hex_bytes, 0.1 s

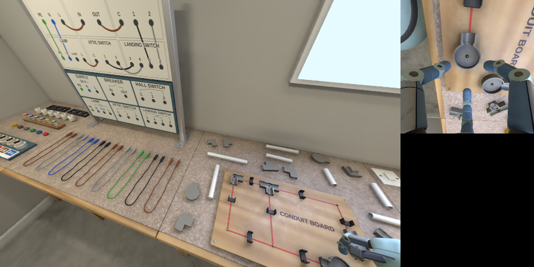R 410 483 29, 0 100 0, 67 0 74, 66, tips 0 -41 146, 36 20 146, -35 20 146. Base. Camera 542, 0 65 76, 100 0 0

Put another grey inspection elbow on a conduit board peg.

6F38837ED80A7FC6F3889800800800800800800800800800800800800
